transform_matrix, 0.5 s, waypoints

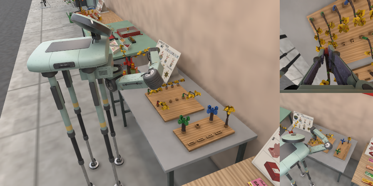R 518 111 192, 1 -6 -100, 99 -12 2, 11. Base. Camera 372 -1325 1070, 1 83 -56, 99 -7 -8
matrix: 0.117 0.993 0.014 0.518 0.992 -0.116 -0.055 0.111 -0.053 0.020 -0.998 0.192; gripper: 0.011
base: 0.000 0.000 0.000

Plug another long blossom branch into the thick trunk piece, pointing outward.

matrix: 0.596 0.802 -0.035 0.415 0.799 -0.597 -0.071 0.279 -0.078 0.014 -0.997 0.243; gripper: 0.000
